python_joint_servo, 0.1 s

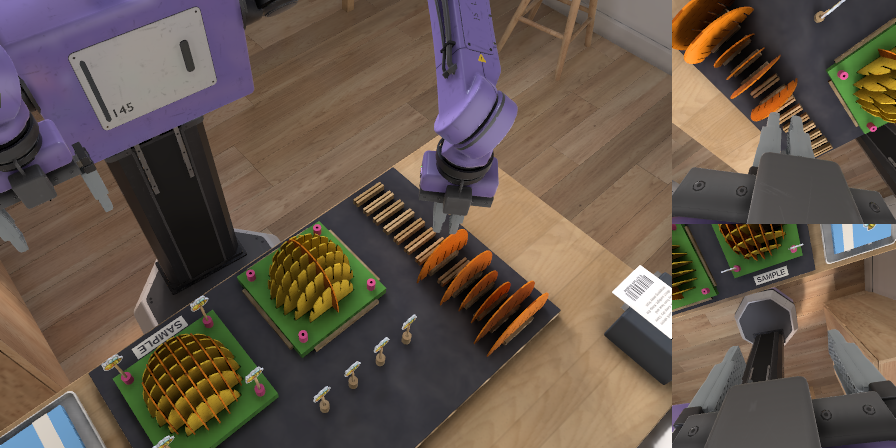R joints 153 59 61 127 91 116 -157, 340 -200 302, 0 0 -100, 0 -100 0, 94. L joints 136 34 36 89 -26 -84 13, 551 249 181, 0 0 -100, -67 -75 1, 12. Torso joints 762. Base. Camera 849 -136 847, -47 31 -82, 56 83 -1
right.servo_j([2.679, 1.025, 1.056, 2.215, 1.594, 2.021, -2.742])
right.gripper.move(0.094)
left.servo_j([2.371, 0.591, 0.624, 1.558, -0.452, -1.473, 0.226])
left.gripper.move(0.012)
torso.move(0.762)
base.move(0.000, 0.000, 0.000)

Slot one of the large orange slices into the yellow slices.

right.servo_j([2.679, 1.024, 1.056, 2.215, 1.594, 2.021, -2.742])
left.servo_j([2.305, 0.655, 0.649, 1.431, -0.476, -1.550, -0.057])
